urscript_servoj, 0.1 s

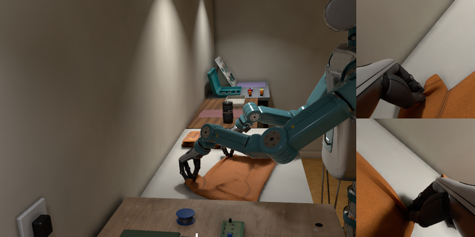R joints 27 20 -30 101 4 -79 41, 530 -197 16, 1 0 -100, 99 -16 1, 0, tips 14 37 125, 21 51 126, 5 51 126. L joints 56 9 -52 62 22 -60 33, 636 81 16, 0 0 -100, -99 15 0, 0, tips 15 -36 125, 22 -49 125, 4 -46 125. Torso joints 311. Base. Camera 277 1377 609, 28 -93 -25, -96 -27 -7
servoj([0.4762, 0.3572, -0.5159, 1.7638, 0.0688, -1.3857, 0.7124]) # right
rq_move(255) # right
set_thumb([0.014, 0.037, 0.125]) # right
set_index([0.021, 0.051, 0.126]) # right
set_middle([0.005, 0.051, 0.126]) # right
servoj([0.9699, 0.1624, -0.8989, 1.0817, 0.3755, -1.0401, 0.5838]) # left
rq_move(255) # left
set_thumb([0.015, -0.036, 0.125]) # left
set_index([0.022, -0.049, 0.125]) # left
set_middle([0.004, -0.046, 0.125]) # left
set_torso([0.311])
set_base([0.000, 0.000, 0.0000])

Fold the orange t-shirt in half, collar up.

servoj([0.4595, 0.3639, -0.5171, 1.7885, 0.0487, -1.3733, 0.7236]) # right
set_thumb([0.020, 0.077, 0.103]) # right
set_index([0.018, 0.023, 0.110]) # right
set_middle([0.005, 0.036, 0.117]) # right
servoj([0.9613, 0.1794, -0.8968, 1.1360, 0.3619, -1.0628, 0.6000]) # left
set_thumb([0.021, -0.077, 0.103]) # left
set_index([0.018, -0.022, 0.110]) # left
set_middle([0.005, -0.034, 0.118]) # left
